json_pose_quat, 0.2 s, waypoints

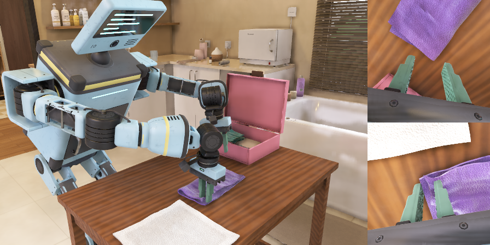R 613 -12 748, -7 1 -100, -98 16 7, 18. L 531 206 816, 17 -2 -99, -95 -28 -16, 43. Base. Camera 1095 -743 1287, -58 75 -31, 80 60 -3
{"right": {"position": [0.613, -0.012, 0.748], "rotation": [0.024, 0.647, -0.762, -0.025], "gripper": 0.018}, "left": {"position": [0.531, 0.206, 0.816], "rotation": [0.044, -0.795, 0.600, -0.073], "gripper": 0.043}, "base": [0.000, 0.000, 0.000]}

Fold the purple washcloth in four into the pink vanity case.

{"right": {"position": [0.614, -0.014, 0.765], "rotation": [0.017, 0.647, -0.762, -0.014], "gripper": 0.025}, "left": {"position": [0.532, 0.204, 0.816], "rotation": [0.043, -0.801, 0.593, -0.073]}}
